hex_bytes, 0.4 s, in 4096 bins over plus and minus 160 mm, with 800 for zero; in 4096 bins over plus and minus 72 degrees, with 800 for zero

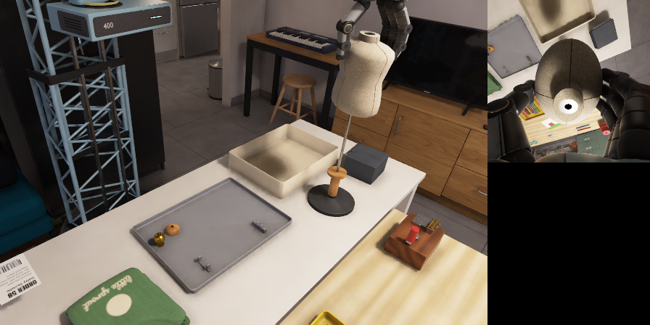R 312 233 871, 1 100 0, 95 -1 32, 108, tips 0 -67 176, 30 60 178, 0 64 178, -30 60 178. Camera 717, 2 55 83, 100 -4 0

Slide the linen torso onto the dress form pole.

7FE7F887B800800800634800800800800800800800800800800800800
